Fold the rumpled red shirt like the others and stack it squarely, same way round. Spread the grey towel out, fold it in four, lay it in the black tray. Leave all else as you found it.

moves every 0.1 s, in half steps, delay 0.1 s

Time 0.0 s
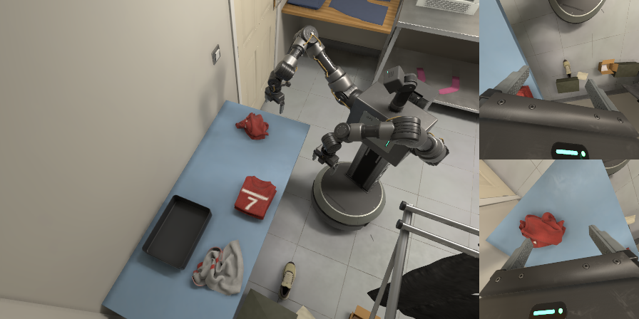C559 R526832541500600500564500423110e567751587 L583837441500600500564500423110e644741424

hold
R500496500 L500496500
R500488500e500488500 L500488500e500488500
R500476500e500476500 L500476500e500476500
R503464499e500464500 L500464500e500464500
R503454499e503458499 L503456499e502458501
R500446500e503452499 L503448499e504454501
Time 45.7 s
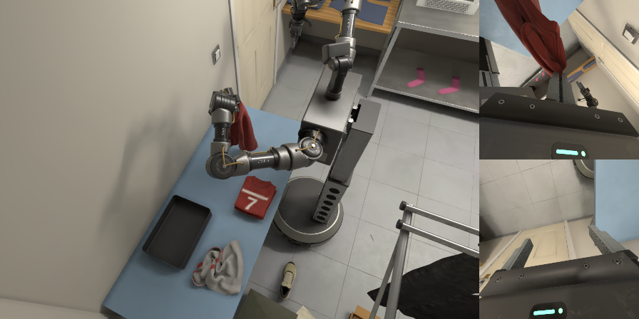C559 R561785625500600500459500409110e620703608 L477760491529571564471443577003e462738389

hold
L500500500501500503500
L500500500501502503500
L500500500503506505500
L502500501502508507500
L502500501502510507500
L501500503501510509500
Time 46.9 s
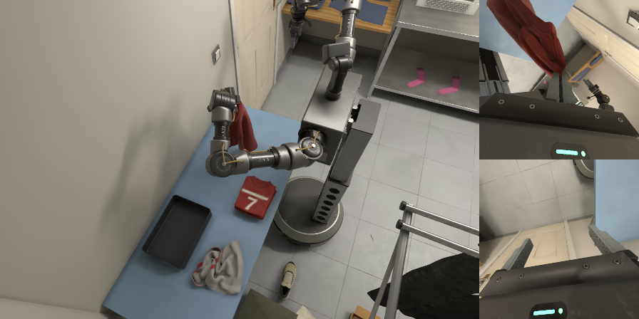C559 R561785625500600500459500409110e620703608 L477761491529573562488438578003e462737391

L503502503504516514500
L501500503504518514500
L501500504504518514500
L503502505503518516500
L503504505505518516500
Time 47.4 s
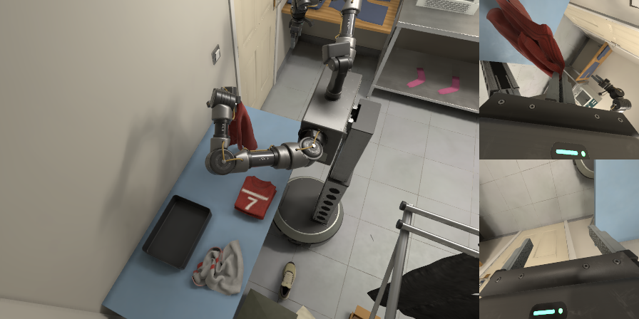C559 R561785625500600500459500409110e620703608 L478761492530574561506435576003e462736392

L503502503505520516500e503488505
L503502503505520516500
L503502505504522518500
L503504505504522518500
L503504505504522518500
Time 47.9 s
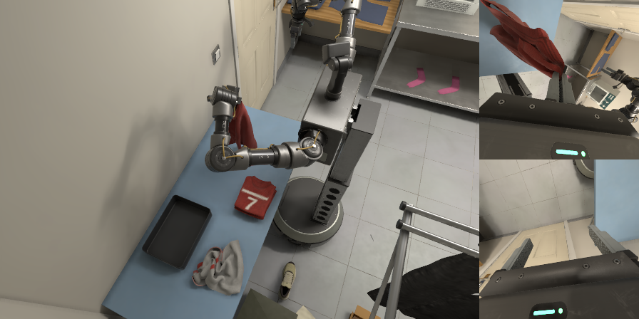C559 R561785625500600500459500409110e620703608 L478762493529576559529435570003e462733394

L503502505504522518500
L503502505504524518500
L503502505504524518500
L503504505506524521500
L502504507506524521500
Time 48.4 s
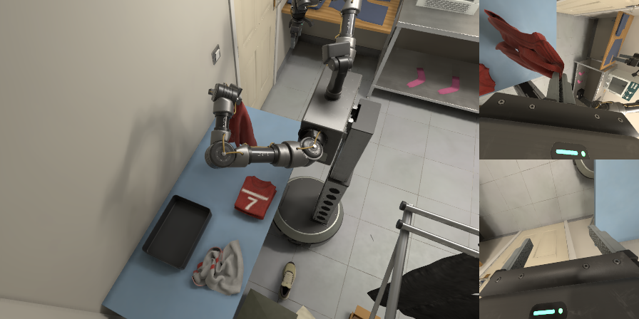C559 R561785625500600500459500409110e620703608 L479763495528578556552439559003e462731397

L502504507506524521500
L502502507506524521500
L503502505506524521500
L503504505506526521500
L503504505506526521500
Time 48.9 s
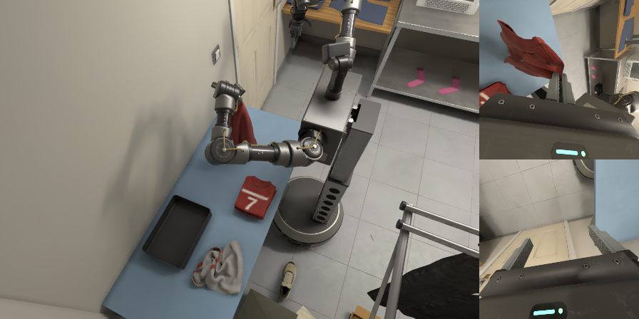C559 R561785625500600500459500409110e620703608 L479764497525580554574448543003e462729400

L502504507506526521500
L502504507506526521500
L504504508504528518500
L504502506504528518500
L504504506504528518500e505486510
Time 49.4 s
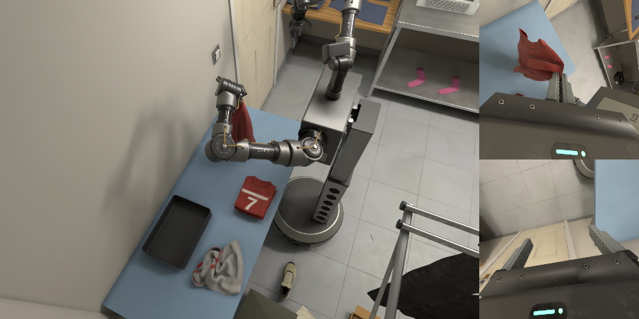C559 R561785625500600500459500409110e620703608 L480765498523582552589461522003e463727402

L504504506503528516500
L504504508503528516500
L502504507503528516500
L502504507503528516500
L504504506505528516500
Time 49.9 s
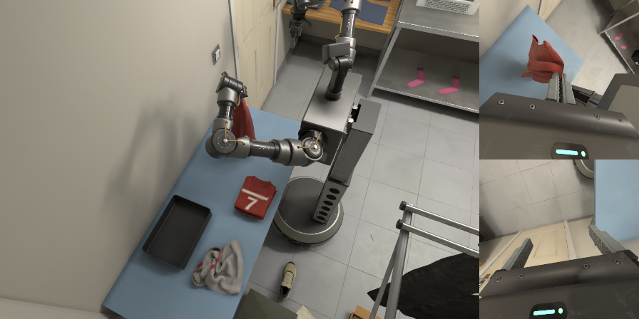C559 R561785625500600500459500409110e620703608 L481766500524584549597474497003e463724405

L504504506505528516500
L504504506503528516500
L504504506503526516500
L502504507503526516500
L502504507503526516500
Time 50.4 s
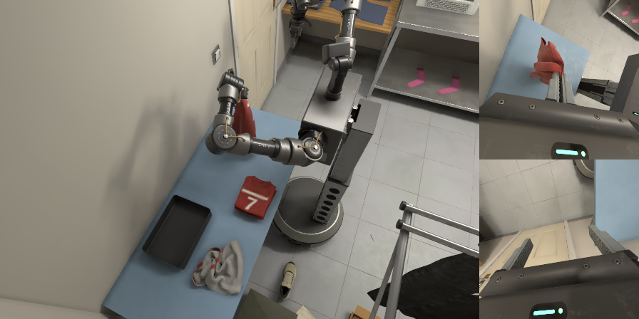C559 R561785625500600500459500409110e620703608 L482768502523586546596488473003e464722409

L502504507503526516500
L504504506504524514500
L504504506504524514500
L503504505502524513500
L503502505502524513500
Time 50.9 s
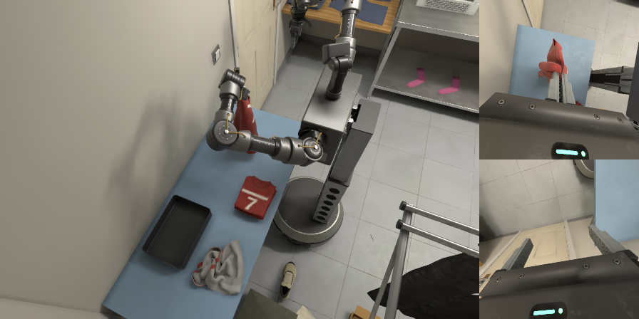C559 R561785625500600500459500409110e620703608 L482769504522588543588501453003e465720412

L503502505502522513500
L503504505502520513500
L503504505503520511500
L503504505503520511500
L503502505503520511500
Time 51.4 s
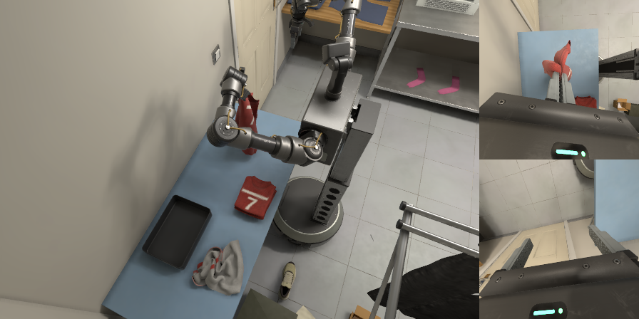C559 R561785625500600500459500409110e620703608 L483770505520589540577512437003e466718415

L503502505503518509500
L503502505503516509500
L501502503503516509500
L501502503501514509500
L501502503502514507500
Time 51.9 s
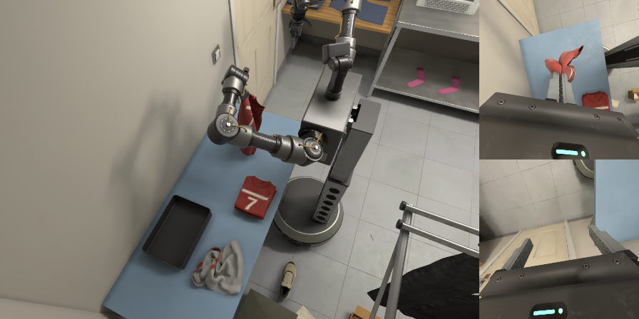C559 R561785625500600500459500409110e620703608 L484771506518590540565519426003e466717416

L503502503502512507500e505490504
L501502503502510507500
L501500503502510507500
L501502503501508504500
hold
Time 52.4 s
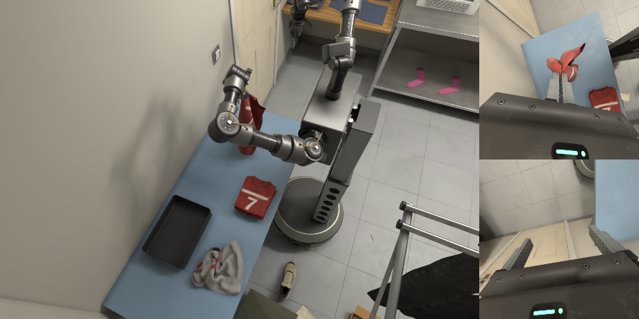C559 R561785625500600500459500409110e620703608 L484771507517591539555524420003e467715417

L500500500500502500500
hold
hold
hold
hold
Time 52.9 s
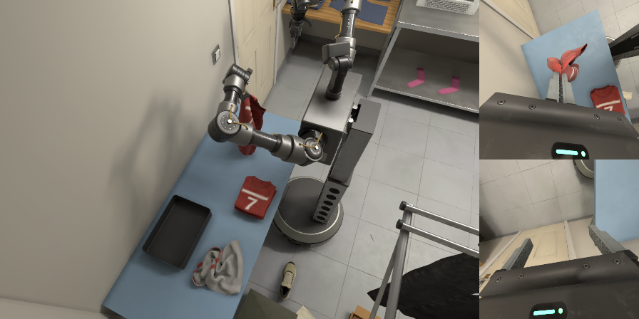C559 R561785625500600500459500409110e620703608 L484771507517591539554524419003e467715418

hold
R504506501497498501500
R508514503494496506500
R512526502490492511500e536530512
R514538503484486516500e546540515
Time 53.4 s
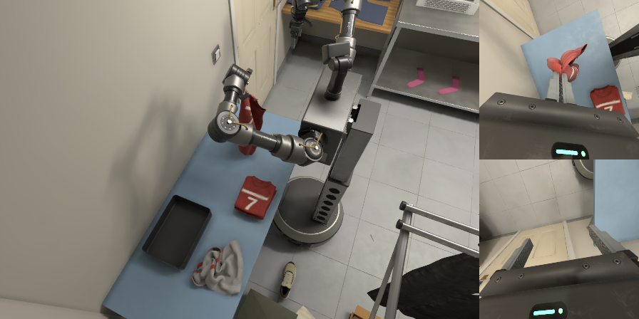C559 R561786625498600498460498408110e622705609 L484771507517591539554525419003e467715418

R515552499480482521500e553554519
R509564492479478527500e559572526
R498576480477472532500e562590529
R485584468475466538500e553606532
R469588454475462542500e542620533
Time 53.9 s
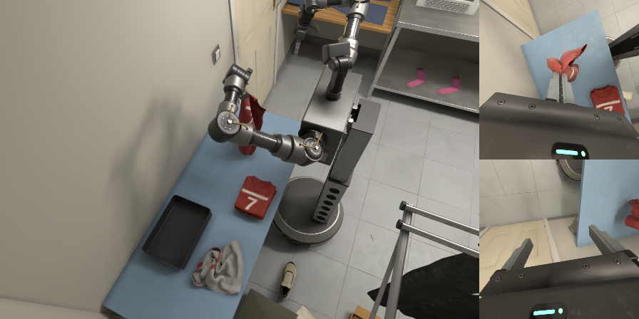C559 R564800624480596479479475405110e635721614 L484771507517591539554525419003e467715418

R451588439475458549500e525626532
R433584421479456552500e505632529
R419572408480454554500e485630527
R407560393483452558500
R406546384487452557500e450614524
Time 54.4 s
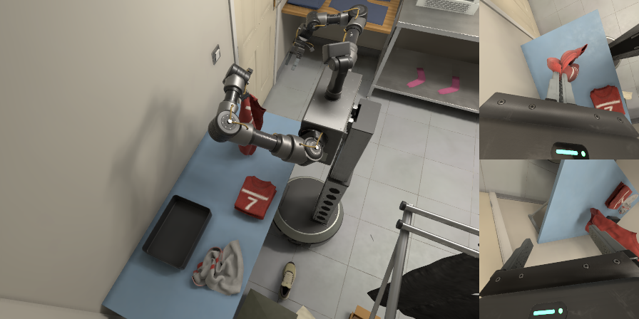C559 R550821607457575449529458414110e639753622 L484771508517591539554524419003e467715418

R407530381490452556500e435598518
R413516381491456554500e423580517
R419506383493458553500e420566512
R433500389496462545500e420554507
R449496407498468539500e429540504
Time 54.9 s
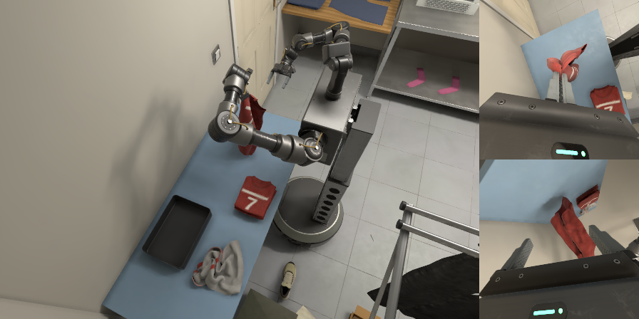C559 R527829577454547424577477440110e622777627 L484771507517591539554524419003e467715418

R462494424498474531500e441528501
R473494441500480525500e451518501
R483494461501488517500e468510500
R492498479499494508500e485504499
hold
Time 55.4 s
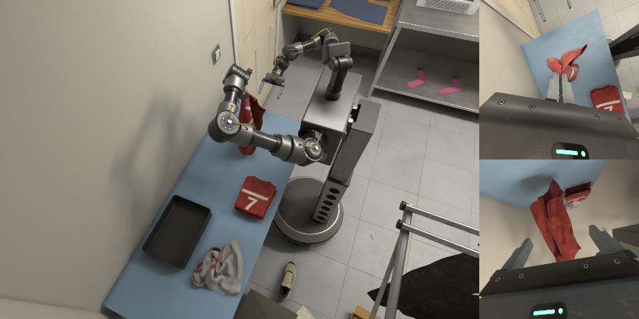C559 R518827559461535415591499459110e608784627 L484771507517591539554524419003e467715418

hold
hold
hold
hold
L496500501 B498500500
L491500503 B495500500
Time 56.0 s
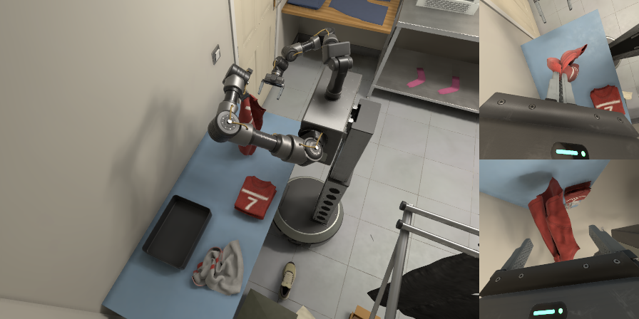C559 R518827558462534414591500459110e607784627 L484771507517591539554525419003e467715418

L487498506 B493500500
L485496508 B491500500
L480498510 B488500500
L475500511 B487500500
L473500510 B486500500
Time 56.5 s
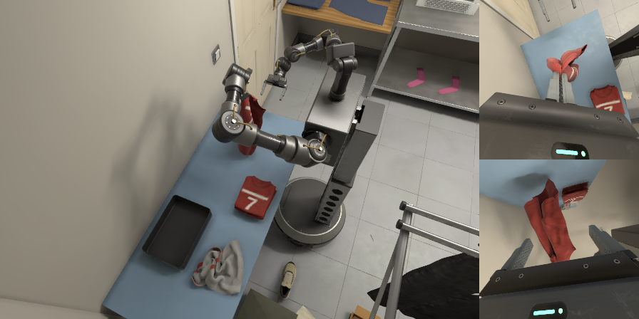C559 R522828556462534414591500459110e611784625 L484771507517591539554524419003e471715418

L471500511 B485500500
L470500513 B485500500
L473498512 B486500500
L475498513 B487500500
L477500511 B488500500
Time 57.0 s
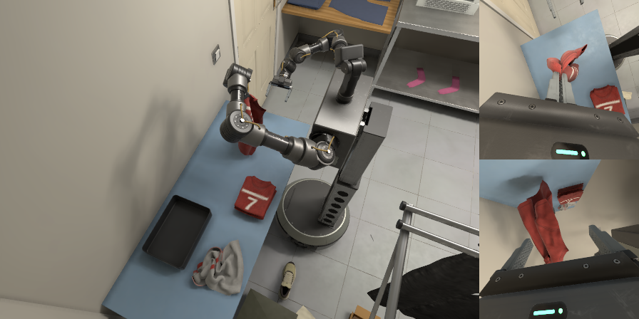C559 R529827553462534414591500459110e618784622 L484771507517591539554524419003e478716418

L480500508 B490500500
L484500505 B492500500
L488500504 B495500500
hold
hold
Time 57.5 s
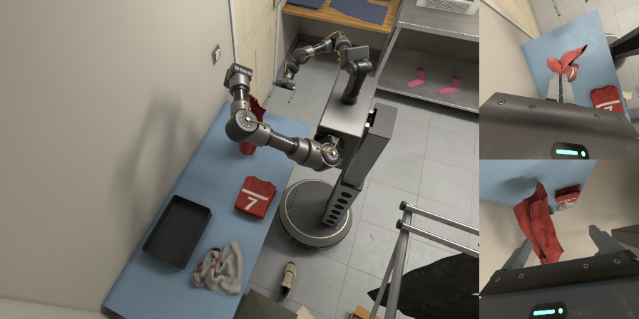C559 R534827551462534414591500459110e623784620 L484771507517591539554525419003e483715418

hold
hold
hold
hold
hold
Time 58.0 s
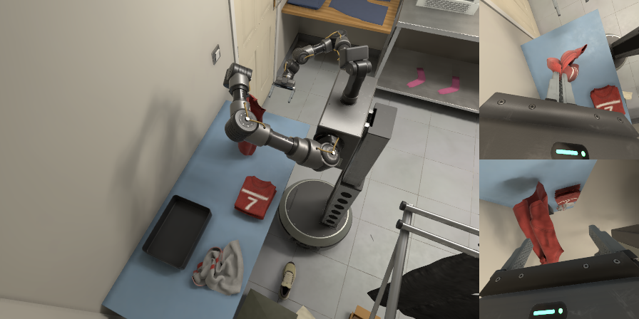C559 R533827551462534414591500459110e623784620 L484771507517591539554524419003e483715418

hold
hold
hold
hold
hold
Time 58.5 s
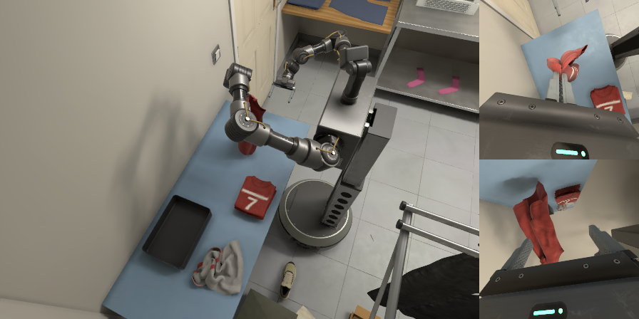C559 R533827551462534414591500459110e623784620 L484771507517591539554524419003e483715418

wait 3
R497498497500504500500 L497500501
R494498494500506500496 L496498501
R492496493500510500500 L493498502
R488496492500512500493 L491500503
R485496489503514499500 L488500504
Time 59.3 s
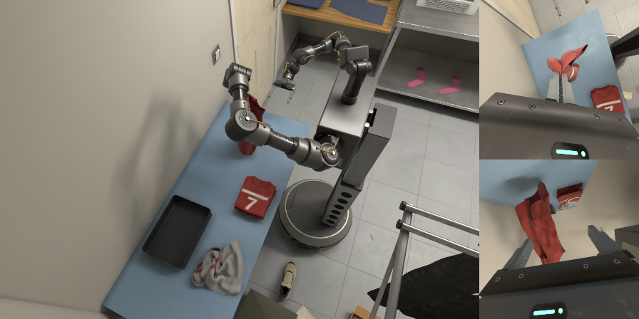C559 R532827550459534416590500456106e623784620 L483771508517591539554525419003e483715419

R484496486503514499497 L487500506
R482496485503516499500 L485500506
R480494485500518500496 L485500506
R478492484500522500500 L483498507
R477492482500522500496 L483498507
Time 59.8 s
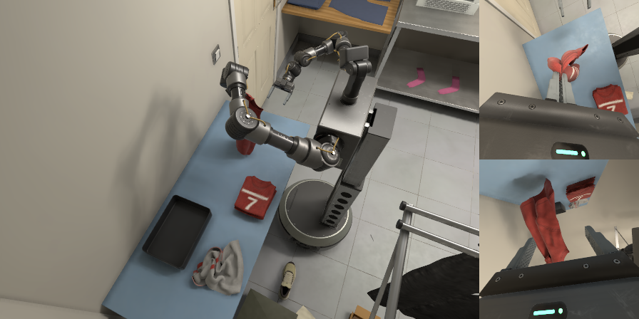C559 R528826547448536422583500444096e624785620 L479771509517591539554524419003e484715421

R475494481503522499500 L483500507
R473494480503522499496 L483500507
R473494480503524499500 L480500508
R473494479500524500495 L480500508
R471494478500524500500 L480498508
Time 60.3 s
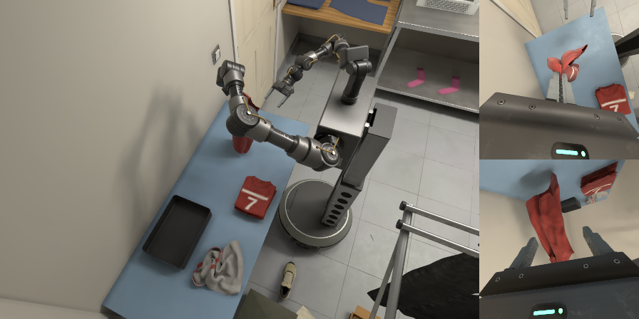C559 R521824542434537435570500429088e621789619 L475771511517591539554524419003e484715425

R471494478500524500495 L482498509
R471494478500524500500 L482498509
R471494478500522500495 L480500508
R469494479500522500500 L481500506
R471494480502522501495 L483500507
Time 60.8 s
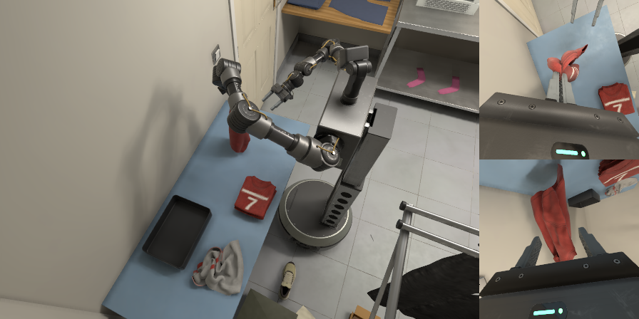C559 R514823537422537450554500416073e613796616 L470771514517591539554524419003e486715429

R471496478502522501500 L483500507
R473496479500520500497 L485498508
R475496481500518500500 L485498506
R477496482500516500497 L487500506
R480496483500514500500 L488500504
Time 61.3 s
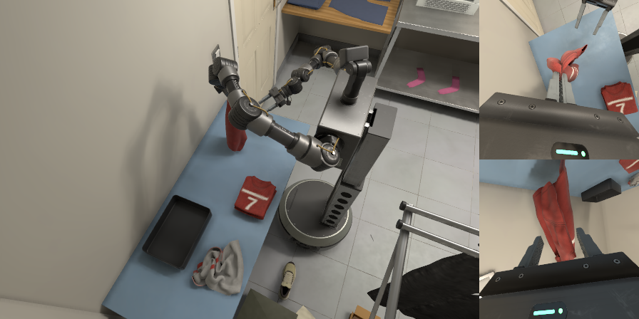C559 R506822532414537465538500408065e602804611 L466771515517591539554524419003e487715433

R482496485500514500500 L490500505
R485496489500512500500 L492498504
R489498490500508500500 L495498503
Re485500495 L497500501
R499498497500502500497
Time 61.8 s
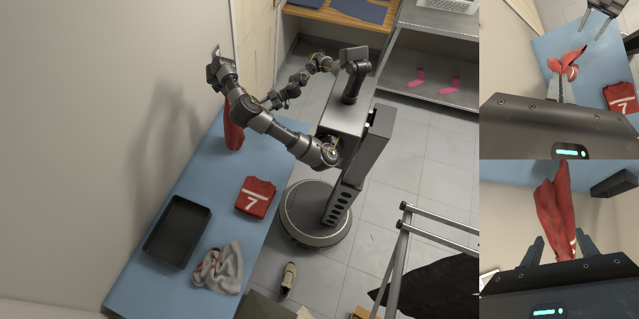C559 R502821529411537474528500404062e595810606 L463771517517591539554524419003e488715436

R500498500500500500497
R500500500500500500500 L500498500
R500500500
hold
hold
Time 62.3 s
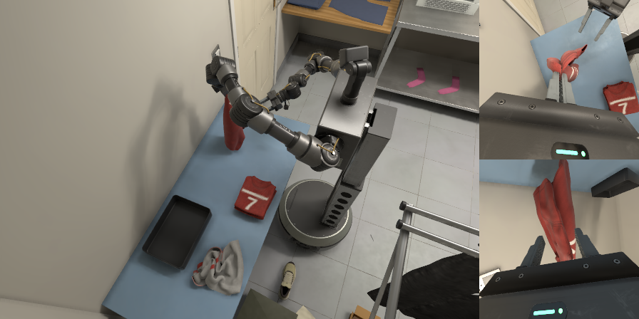C559 R502821528411538475527500404059e593809606 L463771517517591539554525419003e488715436

hold
hold
R494502498
R491504497500502500500
R485506495
R481508494500504500497
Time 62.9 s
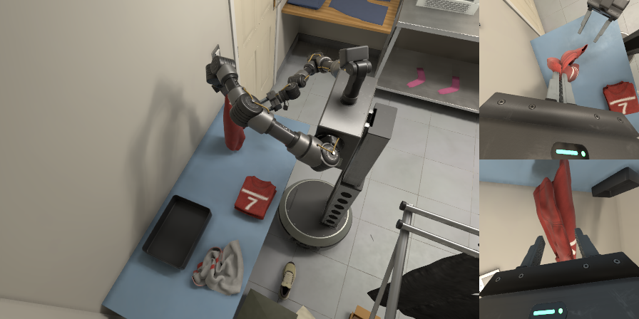C559 R500822528411538475527500404059e593810606 L463771517517591539554525419003e488715436

R475508492500504500500
R473510493500504500500
R471510492500504500497
R471512492500506500497
R470510490
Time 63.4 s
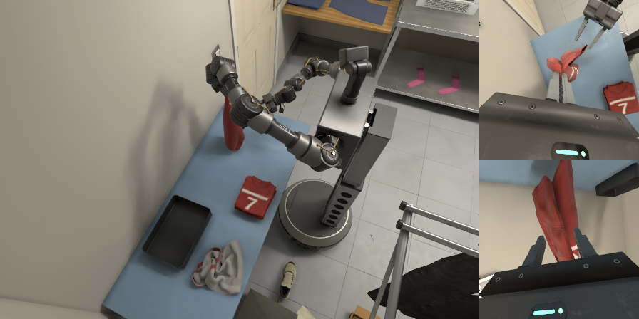C559 R494824526410538478524500403053e588814601 L463771517517591539554525419003e488715436

R469512492500506500500
R472510491
R473510491500504500500
R475508494502504501500
R477508494500504500497
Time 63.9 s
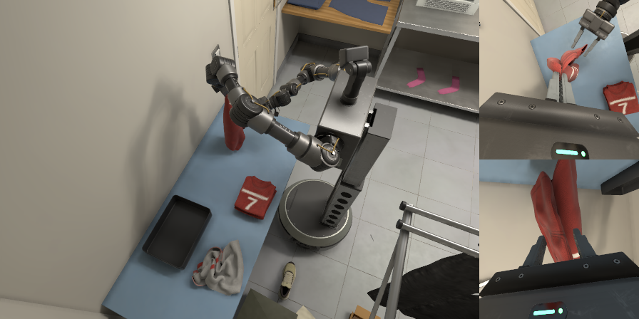C559 R486827524409538482520500402053e583819595 L463771517517591539554525419003e488715436

R482506496500504500500
R487504496
hold
R498500499
hold
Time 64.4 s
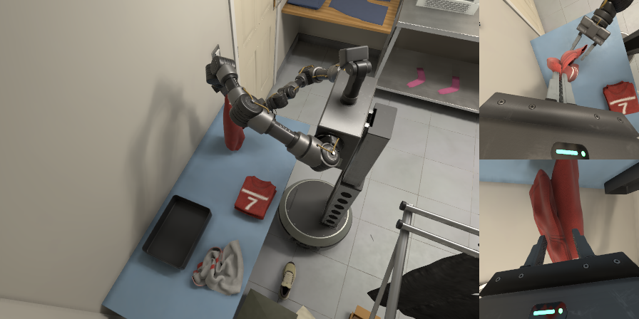C559 R483828523409538484518500402050e581821592 L463771517517591539554525419003e488715436

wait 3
R496500499500502500491
R492502497500502500479
R492502497
hold
hold
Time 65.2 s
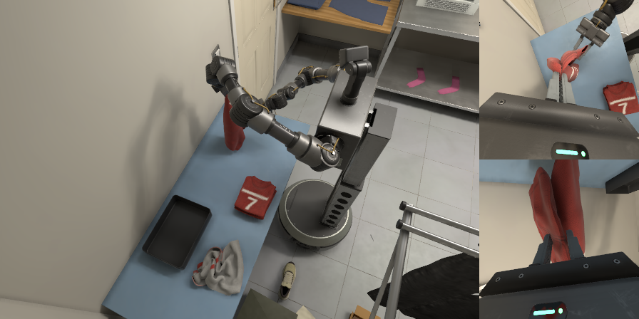C559 R481829523409538484517500401029e580822591 L463771517517591539554525419003e488715436

hold
hold
hold
hold
hold
hold
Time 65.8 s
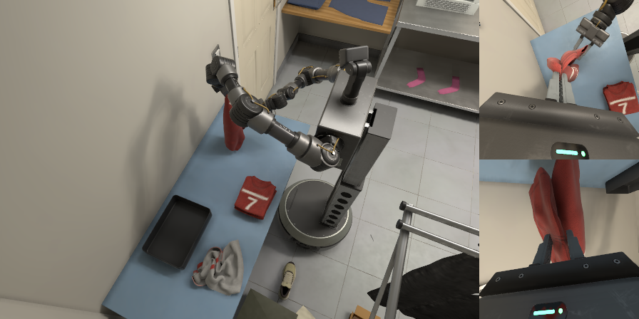C559 R481829523409538484517500401029e580822591 L463771517517591539554525419003e488715436

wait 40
R500500500500500500490
R500500500500500500490
R500498500500500500490
R500498500500500500492
hold
hold
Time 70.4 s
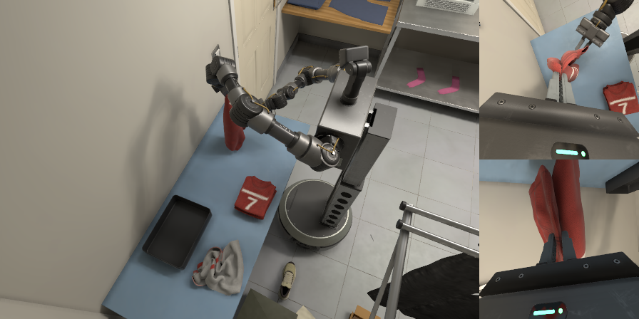C559 R481829523409538484517500401013e580821591 L463771517517591539554525419003e488715436

R502500501500500500494
R502500501500500500494
R501500498500500500495
hold
hold
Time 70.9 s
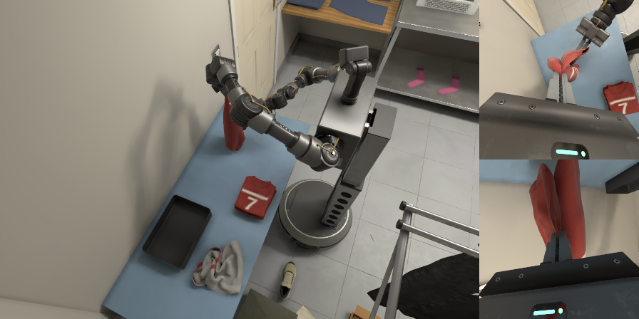C559 R481829523409538484517500401003e580821591 L463771517517591539554525419003e488715436

hold
hold
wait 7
R504500501 L501500503501500498500
R508500503499498496500 L503500505501498498500
R510500501498498493500 L502500507501496496500
